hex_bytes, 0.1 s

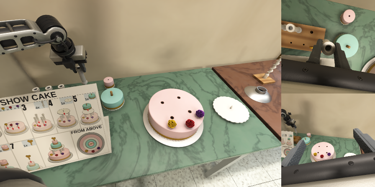R 360 20 32, -36 16 92, 89 -22 39, 110. L -265 339 470, -5 93 37, 99 0 14, 27. Base. Head 18 46. Camera 576, 0 72 69, 100 0 0

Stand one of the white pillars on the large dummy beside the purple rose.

8008008008008008000007BD9247B07C87FF896D74800800800800800
